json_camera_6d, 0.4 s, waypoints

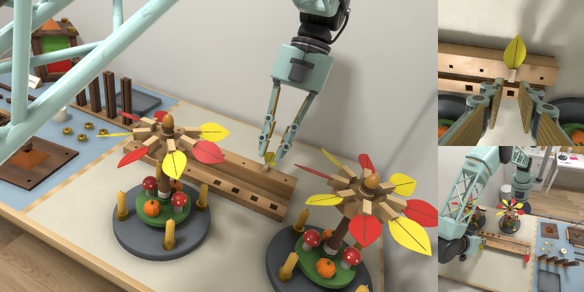R 131 9 708, -30 92 24, 89 36 -27, 26. Camera 512, 15 -80 -58
{"arm": {"position": [0.131, 0.009, 0.708], "rotation": [0.334, -0.133, 0.933, 0.894, 0.359, -0.269], "gripper": 0.026}}

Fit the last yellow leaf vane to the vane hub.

{"arm": {"position": [0.127, 0.030, 0.723], "rotation": [0.333, -0.145, 0.932, 0.896, 0.356, -0.265], "gripper": 0.026}}
